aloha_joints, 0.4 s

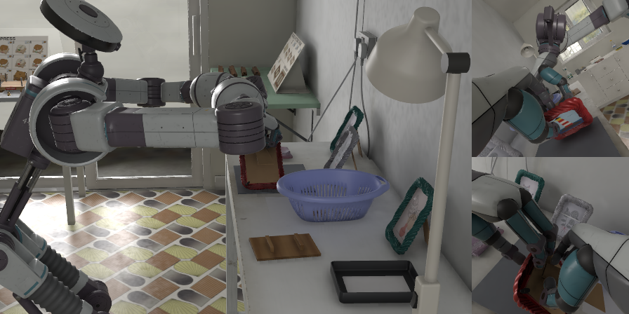R joints 128 42 -96 125 56 -77 103, 670 -15 119, 3 25 -97, 99 -16 -1, 16, tips 24 32 134, 26 82 136, 9 56 79. L joints 97 49 -66 98 143 -58 -70, 676 39 145, -9 -62 -78, 12 77 -62, 26, tips 21 -35 154, 30 -81 154, 6 -81 155. Torso joints 407. Base. Camera 27 -1961 827, 26 90 -34, 96 -27 0
[1.694, 0.847, -1.153, 1.711, 2.499, -1.006, -1.225, 0.22, 0.021, -0.035, 0.154, 0.030, -0.081, 0.154, 0.006, -0.081, 0.155, 2.227, 0.731, -1.673, 2.187, 0.980, -1.340, 1.795, 0.14, 0.024, 0.032, 0.134, 0.026, 0.082, 0.136, 0.009, 0.056, 0.079, 0.407, 0.000, 0.000, 0.000]

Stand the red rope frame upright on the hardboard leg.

[1.695, 0.847, -1.153, 1.711, 2.499, -1.006, -1.225, 0.11, 0.021, -0.043, 0.153, 0.029, -0.075, 0.155, 0.006, -0.074, 0.155, 2.227, 0.731, -1.673, 2.188, 0.981, -1.340, 1.794, 0.01, 0.025, 0.048, 0.127, 0.029, 0.065, 0.128, 0.009, 0.055, 0.080, 0.407, 0.000, 0.000, 0.000]
